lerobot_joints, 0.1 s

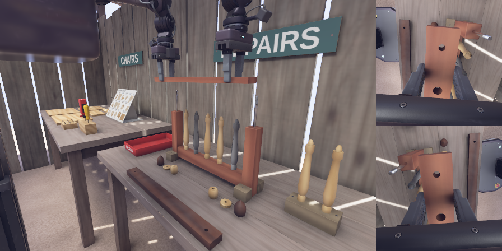R joints 126 48 -123 113 -76 19 64, 451 -233 408, 0 0 -100, -100 7 0, 41. L joints 120 27 -116 103 -73 23 69, 475 107 410, 1 0 -100, 100 -7 1, 41. Torso joints 828. Base. Camera -38 -539 406, 68 69 -25, 71 -71 0
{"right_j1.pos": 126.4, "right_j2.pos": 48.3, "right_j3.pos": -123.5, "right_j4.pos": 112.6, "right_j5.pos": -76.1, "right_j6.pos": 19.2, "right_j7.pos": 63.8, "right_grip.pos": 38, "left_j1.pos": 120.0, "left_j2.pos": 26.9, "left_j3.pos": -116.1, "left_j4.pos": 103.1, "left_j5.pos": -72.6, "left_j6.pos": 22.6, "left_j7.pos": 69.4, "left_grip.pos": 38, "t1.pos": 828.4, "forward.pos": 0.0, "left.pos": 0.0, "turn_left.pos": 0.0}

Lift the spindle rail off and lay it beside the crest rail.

{"right_j1.pos": 124.8, "right_j2.pos": 52.6, "right_j3.pos": -125.2, "right_j4.pos": 119.8, "right_j5.pos": -74.1, "right_j6.pos": 14.5, "right_j7.pos": 66.8, "right_grip.pos": 29, "left_j1.pos": 117.5, "left_j2.pos": 29.1, "left_j3.pos": -116.3, "left_j4.pos": 110.3, "left_j5.pos": -70.3, "left_j6.pos": 18.0, "left_j7.pos": 74.5, "left_grip.pos": 29, "t1.pos": 828.2, "forward.pos": 0.0, "left.pos": 0.1, "turn_left.pos": 0.0}
